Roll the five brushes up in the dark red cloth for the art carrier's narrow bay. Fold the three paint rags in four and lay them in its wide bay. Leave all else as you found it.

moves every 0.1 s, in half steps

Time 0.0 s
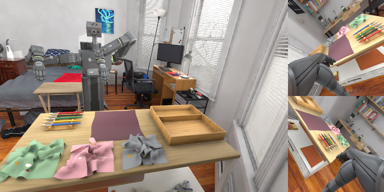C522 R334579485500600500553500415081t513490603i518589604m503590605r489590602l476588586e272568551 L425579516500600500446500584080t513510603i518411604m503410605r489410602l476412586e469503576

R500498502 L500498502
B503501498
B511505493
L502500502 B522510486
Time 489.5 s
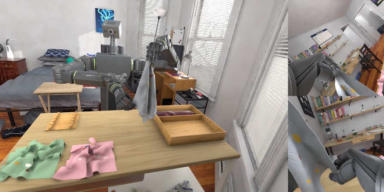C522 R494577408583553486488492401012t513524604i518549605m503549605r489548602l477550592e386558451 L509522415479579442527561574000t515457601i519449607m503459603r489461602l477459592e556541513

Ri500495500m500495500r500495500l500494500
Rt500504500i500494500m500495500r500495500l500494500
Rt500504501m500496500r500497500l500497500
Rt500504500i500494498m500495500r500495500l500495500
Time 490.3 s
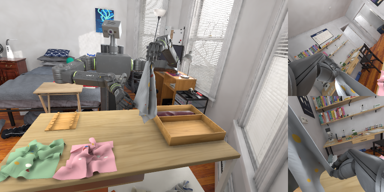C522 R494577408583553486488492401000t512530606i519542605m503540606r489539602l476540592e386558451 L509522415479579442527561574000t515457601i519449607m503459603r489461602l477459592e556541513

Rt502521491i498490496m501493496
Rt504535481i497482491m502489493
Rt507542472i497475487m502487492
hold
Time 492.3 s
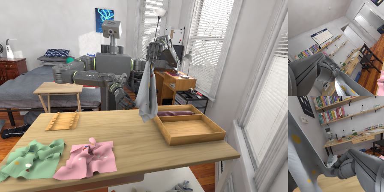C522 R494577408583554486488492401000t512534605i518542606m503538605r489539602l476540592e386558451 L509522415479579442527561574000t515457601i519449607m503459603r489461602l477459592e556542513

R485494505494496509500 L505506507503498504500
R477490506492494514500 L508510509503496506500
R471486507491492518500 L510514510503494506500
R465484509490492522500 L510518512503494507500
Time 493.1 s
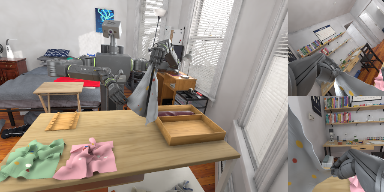C522 R484573411571569485499479402000t512534604i518542605m503538605r489539602l476540592e379549452 L513528418476579444518560578000t515457601i519449607m503459603r489461602l477459592e559545517

R465480511486494523500e483458507 L509522515504494509500
R467478510488496523500e481462508 L507522515503494507500
R467478510488496523500e481468508 L507522517503494507500
R465474511488498523500e483470507 L508522519503494507500
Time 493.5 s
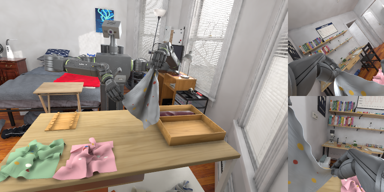C522 R479570412562576481505472404000t512535604i518542605m503538605r489539602l476540592e376543453 L514532420474579445512559580000t515457601i519449607m503459603r489461602l477459592e561547520

R465472511486498523500e485466509 L506524521503494507500
R465470511486498523500 L506526521504492509500
R466470512484498521500 L504526522504492509500
R466468512484498521500 L504526524502492510500
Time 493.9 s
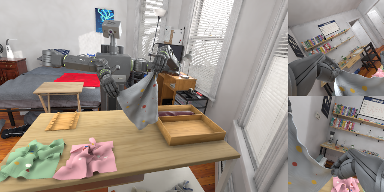C522 R473566413552581475509465407000t512535604i518542605m503538605r489539602l476540592e372538455 L516536424472579445505558581000t515457601i519449607m503460603r489461602l477459592e563549524

R468470512484500521500 L504526524501492508500
R470470512486500521500 L502526524501492508500
R470472512485502519500t507539474 L502526524503492507500
R472472513485502519500 L502526524503492507500
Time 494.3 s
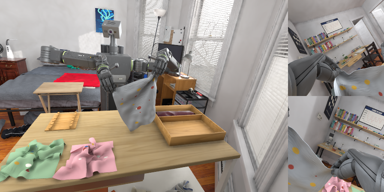C522 R468561415543584467514458410000t512535604i518542605m503538605r489539602l476540592e370533457 L516541427471578445499558582000t515457601i519449607m503460603r489461602l477459592e565551528

R474474515487502517500 L500524522501492508500
R479476516487502517500 L498522523501492508500
R483480517488502514500 L496522523501492508500
R483482519488502514500e499476508 L496522523501490506500
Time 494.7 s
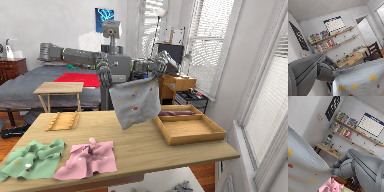C522 R464558417535585461517453413000t512535604i518542605m503539605r489539602l476540592e369530458 L516545431470577444492557582000t515457601i519450607m503460603r489461602l477459592e566553532

R484482521488502512500e499478508 L496526523501490506500
R484482523486502513500e499478508 L494526523501488506500
R484484523486502513500e500476510 L495526525501488506500
R486484523488502512500e502470512 L495524525501488506500
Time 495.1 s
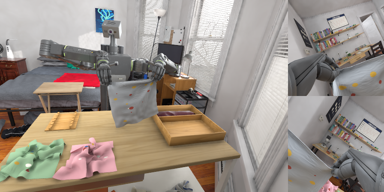C522 R462555420528584454519448417000t512535604i518542605m503539606r489539602l476540592e368526460 L516549434471576442485556581000t515457601i519450607m503460603r489461602l477459592e567555536

R488486521490502510500e503468514 L494520523501490506500
R489486518492502510500e505468513 L496516521501492504500
R491490516493502507500e504470511 L497512517501494504500
R492492512495502505500e504474511 L498510511
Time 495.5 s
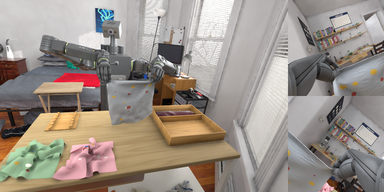C522 R460553423523583450521445419000t512535604i518542605m503539606r489539602l476540592e369521462 L515552437472576441480555581000t515457601i519450607m503460603r489461602l477459592e568556538

Re501482508 L497506507500496502500
L499502504500498500500
hold
hold
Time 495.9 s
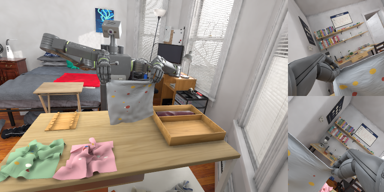C522 R460553423523583449521444420000t512535604i518542605m503539605r489539602l476540592e369518463 L515553438472576441479555581000t515457601i519450607m503460603r489461602l477459592e568557539

hold
hold
hold
hold
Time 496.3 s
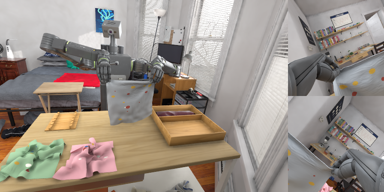C522 R460553423523583449521444420000t512535604i518542605m503539605r489539602l476540592e369518463 L515553438472576441479555581000t515457601i519450607m503460603r489461602l477459592e568557539

hold
hold
hold
hold
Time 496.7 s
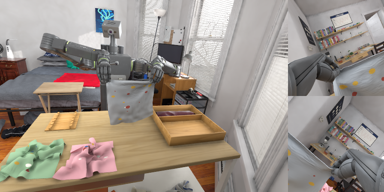C522 R460553423523583449521444420000t512535604i518542605m503539606r489539602l476540592e369518463 L515553438472576441479555581000t515457601i519450607m503460603r489461602l477459592e568557539

hold
hold
hold
hold
hold
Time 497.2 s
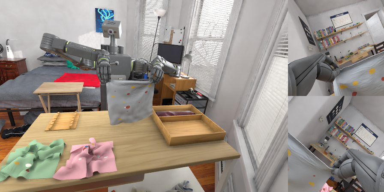C522 R460553423523583449521444420000t512535604i518542605m503539606r489539602l476540592e369518463 L515553438472576441479555581000t515457601i519450607m503460603r489461602l477459592e568557539

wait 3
R494500503 L497498505
R491500508498500500500e497490507 L495498507
R488500512 L490498512497498496500
R485498517496500499500 L485498517
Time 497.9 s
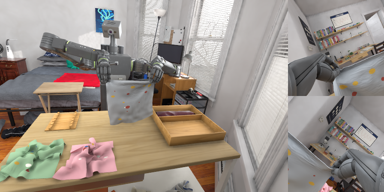C522 R459553424523582448521444420000t512535604i518542605m503539606r489539602l476540592e369517464 L514553438472576441479555581000t515457601i519450607m503460603r489461602l477459592e568557539

R480498522496500499500 L482496522495498495500
R478498524494500499500 L478498524495498495500
R476498525 L476496525495496495500
R476500527494502501500 L475498527495496495500
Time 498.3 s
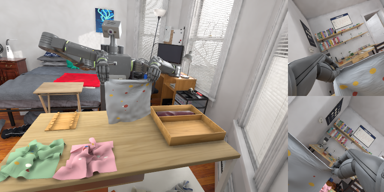C522 R456553427523581446521441422000t512535604i518542605m503539605r489539602l476540592e366517465 L511553442475575438479558579000t515457601i519450607m503460603r489461602l477459592e568557539

R476500525494502501500 L476498525495498495500
R480500522 L480498522
R483500517496500499500 L485498517497498496500
L488500512
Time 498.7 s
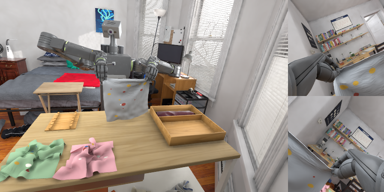C522 R453553430522579443520439423000t512535604i518542605m503539605r489539602l476540592e364517466 L508553445477574436480560577000t515457601i519450607m503460603r489461602l477459592e568557539

R494508501500500500500 L494508501502498498500e499494494
R500516488502500502500 L500516488504500499500e499498492
R505528473507500503500 L507528472506500501500
R509536462509500502500e512514488 L511538461509500502500
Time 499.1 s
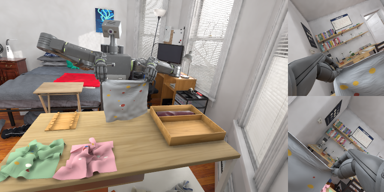C522 R453555429522580444521440423000t512535604i518542605m503539605r489539602l476540592e364518465 L508555444478575437480559578000t515457601i519450607m503460603r489461602l477459592e568557538

R512544453513500504500 L512544453513500502500
R511548449515500503500 L513546451514498501500
R512550447517500505500 L514548446518498501500
R512552445519500505500 L514550444518498501500
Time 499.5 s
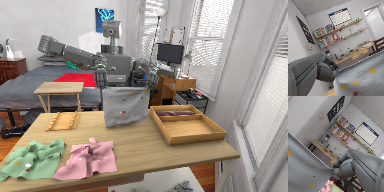C522 R455563421520584451522447418000t512535604i518542606m503539606r489539602l476540592e367522462 L510563436477579443478553582000t515457601i520450607m503460603r489461602l477459592e566559533

R512552443519500505500 L514552444520498500500
R512552445517500505500e525522483 L512552447518496501500
R513552449515500503500e530518484 L513552449516496499500
R511548451513500504500e528520485 L511550451514498499500
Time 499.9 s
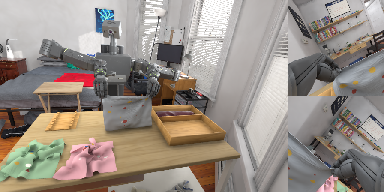C522 R458572412518590459523456413000t512536604i518542606m503539606r489539602l476540592e370525460 L512571427477585452477544587000t515457601i520450607m503460603r489461602l477459592e564562526

R510548455513500504500e525524483 L512548455514498499500
R508546458511500502500e525528483 L512546457512498500500
R508546464509500502500e524526485 L510546464512498498500
R507546470508500501500e522524488 L507544470509498496500
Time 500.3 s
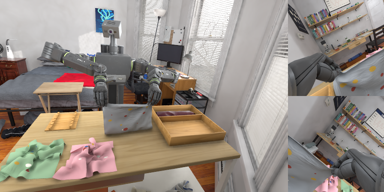C522 R459580405516592465524462410000t512536604i518542606m503539606r489539602l476540592e374529457 L514580420478588458476537590000t515457601i520450607m503460603r489461602l477459592e561563521

R504544479507500503500 L505544481507498497500
R503542485506500501500 L502542487506498497500
R501542492504500501500 L502542491506498497500
R501542494504500501500 L501540494506498497500
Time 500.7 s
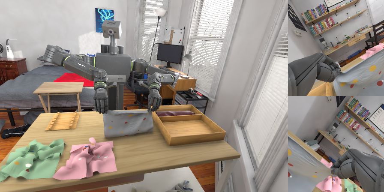C522 R460587402515594469524466409000t512536604i518542606m503539606r489539602l476540592e377532455 L515587417480590461476534591000t515457601i520450607m503460603r489461602l477459592e559566519

R499542496 L501542496506498497500
R499542496 L500542498504498497500e495510495
R496544503502500500500 L499542504
R496544509 L498542511501498496500
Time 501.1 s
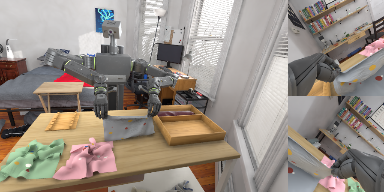C522 R460594401515594470524467409000t512536604i518542606m503539606r489539602l476540592e378537454 L515594416481591463476532592000t515456601i520450607m503460603r489461602l477459592e558568518

R493544520 L495542519
R493544526e499520496 L493542526501498496500
R491542530 L491542530501498496500
R490542534 L490540534501498496500
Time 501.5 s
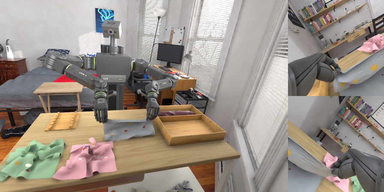C522 R460602405515594471524468408000t512536604i518542606m503539606r489539602l476540592e378540454 L514601419483592464476532592000t515456601i520450607m503460603r489461602l477459592e559571520

R487542541 L489540541501498496500
R484542546 L486540547501498494500
R483542552498500500500 L486540554
R484540556e494524499 L484538556499498494500
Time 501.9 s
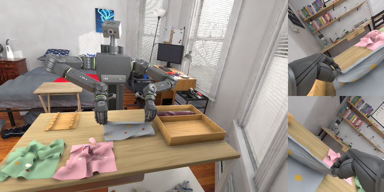C522 R458609411515594470524467408000t511536604i518542606m503539606r489539602l476540592e376544453 L512608426486592464476532591000t515456601i520450607m503460603r489461602l477459592e560574524

R487534549e496522499 L487532549
R489526539498500498500e494514499 L489526541
R492514524 L493514526500500498500
hold
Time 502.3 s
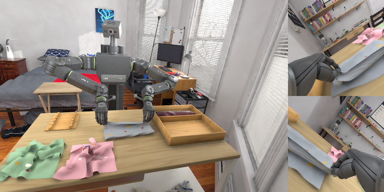C522 R456613418516594469524466409000t511536604i518542606m503539606r489539602l476540592e375547453 L511613433488592463476533591000t515456601i520450607m503460603r489461602l477459592e561577528

hold
hold
hold
R500488500 L502488500498500502500
R502476498 L504476497499502504500
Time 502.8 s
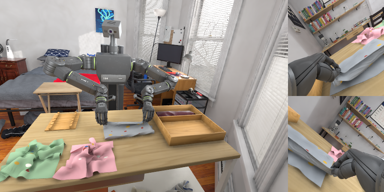C522 R456614419516594469524466409000t511536604i518542606m503539606r489539602l476540592e375547453 L510613433488592463476533591000t515456601i520450607m503460603r489461602l477459592e561577528

R505458493 L507458495498504511500
R506446491 L508444490496506513500
R508438486e503460506 L512434488495506517500
R509438484 L513432483495506517500e511468504
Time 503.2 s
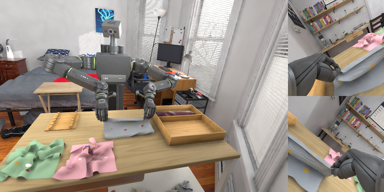C522 R457606417516594469523466409000t511536604i518542606m503539606r489539602l476540592e374543454 L511606432481591462476533591000t515456601i520450607m503460603r489461602l477459592e562574529

R510442480 L514438479495506517500
R510450478 L515442473495506517500
R511456472 L516448465495506517500
R512460467 L517452458495506517500
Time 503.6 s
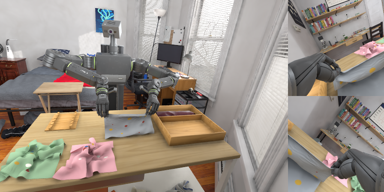C522 R459598413516594469524466409000t511536604i518542606m503539606r489539602l476540592e375538454 L514597428471587461476533591000t515457601i520450607m503460603r489461602l477459592e563569529

R513464463 L518460454495506515500
R515470461 L518466452496504513500
R515476459500498502500 L517474450496504513500
R514480457 L518480446498504511500
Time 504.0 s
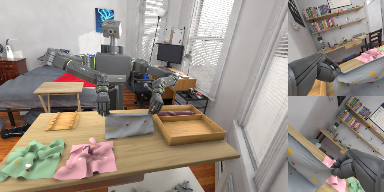C522 R462593407515594469524466409000t511536604i518542606m503539606r489539602l476540592e378536454 L516591419463584460476533591000t515457601i520450607m503460603r489461602l477459592e562567525

R512484455502500502500 L518486444500504510500
R512486455504500499500e526496497 L518488444502502510500
R509490462504500499500 L516490452501502508500e483488463
R507492470504500499500 L511492463501500506500e487488472
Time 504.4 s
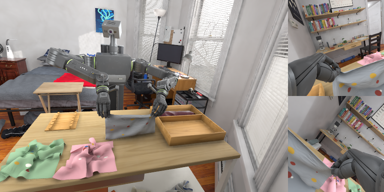C522 R464591399515595471524468408000t511536604i518542606m503539606r489539602l476540592e381535454 L519589410457582462476531592000t515457601i520450607m503460603r489461602l477459592e560566519

R505494483 L507494480
hold
hold
hold
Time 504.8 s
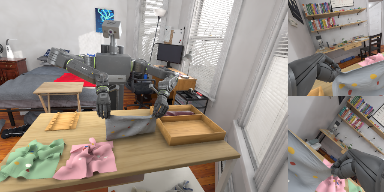C522 R465590397515595472524469408000t511536604i518542606m503539606r489539602l476540592e383535454 L520588407456581462476530592000t515457601i519450607m503460603r489461602l477459592e559565517

hold
hold
hold
hold
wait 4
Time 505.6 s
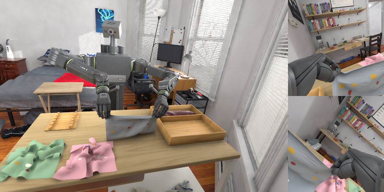C522 R465590397515595472524469408000t511536604i518542606m503539606r489539602l476540592e383535454 L520589407456581462476530592000t515457601i519450607m503460603r489461602l477459592e559565517

R500502500 L501508496502506500500
R501506496 L504520487502512502500
R504512491 L508536476504522501500
R506516487 L513546469504528501500
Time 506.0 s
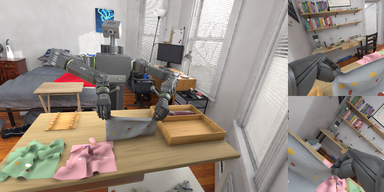C522 R466591396515595472524469408000t511536604i518542606m503539606r489539602l476540592e383536454 L521593405452581467483528594000t515456601i520450607m503460603r489461602l477459592e558565515

R506516489 L513544469504534499500
R505516493 L510536476502536500500
R501510504498500500500 L503520493500536498500
R495508517 L496508513495534497500
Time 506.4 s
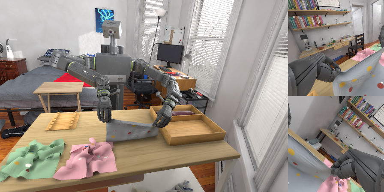C522 R467594395515595472524469408000t511536604i518542606m503539606r489539602l476540592e385538453 L523599402447582478502527596000t515456601i520450607m503460603r489461602l477459592e552570509

R490504534494500499500 L492502534493532495500
R486504547493500497500 L489498549491530494500
R486504556491500498500e478500502 L486498557490528492500
R484506556489500498500e478502502 L485496560488526492500
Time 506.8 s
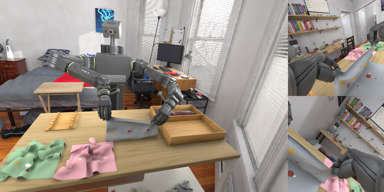C522 R465595402516593468524465409000t511536604i518542606m503539606r489539602l476540592e382538453 L521599409447583483518531593000t515456601i520449607m503460603r489461602l477459592e553573511

R484510556489500498500e480504502 L484500558488526492500
R484514554489500498500e484510501 L484504558490524492500
R485518552489500498500e490512500 L486510556490522492500i496528487
R485522550489500496500 L486514556490522492500
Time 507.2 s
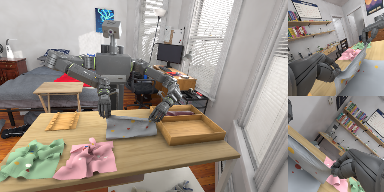C522 R463597410517591462523459412000t511536604i518542605m503539606r489539602l476540592e379539454 L519600418448584484532536588000t515456601i519449607m503460603r489461602l477459592e556575518

R486526547489500496500 L486516554490520492500
R486528545489500496500 L486518554490520492500i496528486m501506497
R487530541489500498500 L487518549490520492500e511506528
R489532537489500498500 L488522545490520492500r500501500l500501500
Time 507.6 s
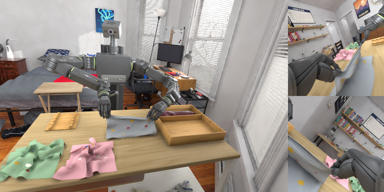C522 R461602417519588456522453415000t511536604i518542605m503539606r489539602l476540592e377543453 L517603426450586485543539581000t515457601i519449607m503460603r489461602l477459592e559577524

R490536532491500498500 L489524541491518494500t503472480m501506496
R491538530491500498500 L490526536493518493500
R491538528492500499500e509528496 L490526534493516493500
R492536524492500499500e509524496 L491526530493516493500i496529486m502506497
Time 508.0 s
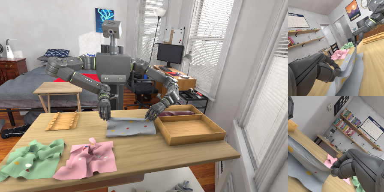C522 R460608421520586452522449417000t511536604i518542605m503539606r489539602l476540592e378548452 L515607432452587485552541575000t515456601i519449607m502461603r489462602l477460592e560579527

R493536520494500499500 L493526528495512495500
R495534519493500497500e516524497 L493526526495510495500
R499532518e538486495 L494524521497508494500m501508496
R496524513494500499500e562446497 L495520517
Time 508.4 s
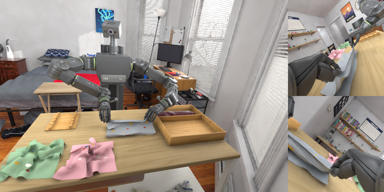C522 R459614424521584449521446419000t511536604i518542605m503539606r489539602l476540592e381551452 L515612435454588486557542571000t515456601i520449607m503461603r489462602l477460592e560581530

R495512505e559440499 L496512511499504496500
Re537460501 Lt504472479i496530485
L498500502500502500500
hold
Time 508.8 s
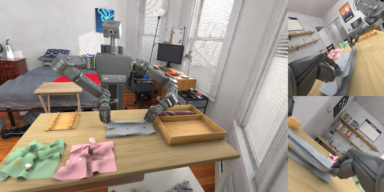C522 R459615425521583448521444420000t511536604i518542605m503539606r489539602l476540592e388544452 L514613436454588486558541570000t515456601i519449607m503462603r489462602l477460592e560581530

hold
hold
R500488498 L500488498
R501474494502500500500 L501476494
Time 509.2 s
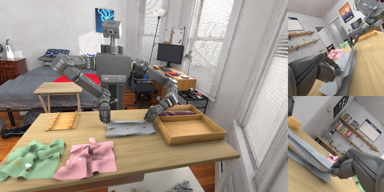C522 R459614424521583448521444420000t511536604i518542605m503539606r489539602l476540592e388543452 L515612436454588486558542570000t515456601i519449607m503462603r489462602l477460592e560581530

R502454487504500499500e487464506 L502456487
R503438481506500501500e481450510 L503442481
R504430477506500501500e484442513 L505434475
R505430473507500503500 L507434470
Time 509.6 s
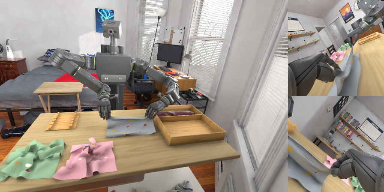C522 R460605421520585451522447418000t511536604i518542605m503539606r489539602l476540592e386536453 L515604432454588486559542570000t515456601i519449607m503462603r489462602l477460592e560578527

R506436468509500502500 L508440466
R507442462509500502500 L509446460
R510446455509500502500 L512452453
R511450451509500502500 L512456447
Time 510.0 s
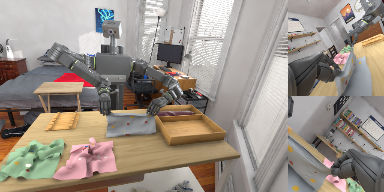C522 R461596415519587455523452415000t511536604i518542605m503539606r489539602l476540592e383529455 L517595426454588487559541570000t515456601i519449607m503462603r489462602l477460592e558575521

R511458449511500502500e490498502 L514466443
R511468449511500502500e496504499 L513474441
R511482447511500502500e504508497 L513486439
R510492445509500502500e516504497 L513496439
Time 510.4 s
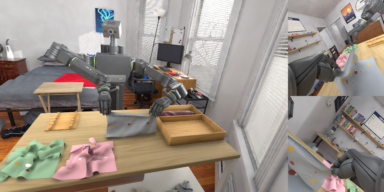C522 R464591406517590461523458412000t511536604i518542605m503539606r489539602l476540592e383528456 L520591415454588487559542570000t515456601i519449607m503462603r489462602l477460592e552572511

R512498447509500502500e524506496 L515506438
R513500449508500501500e526508495 L513512441
R510504457506500501500e524508496 L511516451
R506506468504500501500 L506520464
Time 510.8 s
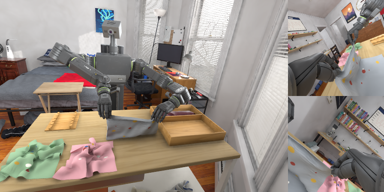C522 R466591398517592465524462411000t511536604i518542605m503539606r489539602l476540592e386529455 L522594406453588487559542570000t515456601i519449607m503462603r489462602l477460592e543570499

R503514481 L503524481
R501520494 L501530494
R498530502 L500534502
R497536507 L497538507
